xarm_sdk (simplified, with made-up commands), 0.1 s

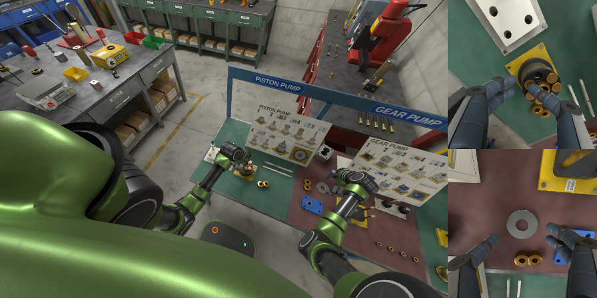R 582 -408 881, 1 0 -100, -99 -16 -1, 76, tips 0 -47 145, 12 47 147, -12 46 147. L 483 83 921, 3 -3 -100, 79 -61 5, 19, tips 0 17 143, 12 -19 147, -12 -19 147. Base. Camera 93 25 1701, 49 21 -85, 39 -92 0
right.set_servo_cartesian([582.5, -408.1, 881.1, -179.7, 0.0, -80.8])
right.set_gripper_position(510)
right.move_thumb(0.0, -46.6, 145.3)
right.move_index(11.5, 46.6, 146.5)
right.move_middle(-11.5, 45.8, 146.7)
left.set_servo_cartesian([482.5, 82.5, 920.7, 177.4, 0.2, 52.2])
left.set_gripper_position(127)
left.move_thumb(0.0, 17.2, 143.5)
left.move_index(11.5, -18.5, 146.8)
left.move_middle(-11.5, -18.9, 146.8)
base.move(0.0, 0.0, 0.0)

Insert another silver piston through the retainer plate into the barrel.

right.set_servo_cartesian([583.5, -407.8, 880.8, -179.8, 0.0, -80.8])
right.set_gripper_position(511)
right.move_thumb(0.0, -46.9, 145.3)
right.move_index(11.5, 46.8, 146.4)
right.move_middle(-11.5, 45.6, 146.6)
left.set_servo_cartesian([479.1, 85.3, 905.3, 179.1, 0.4, 52.2])
left.set_gripper_position(156)
left.move_thumb(0.0, 22.0, 147.4)
left.move_index(11.5, -18.3, 147.0)
left.move_middle(-11.5, -18.8, 146.8)
base.move(-0.1, 0.1, 0.0)
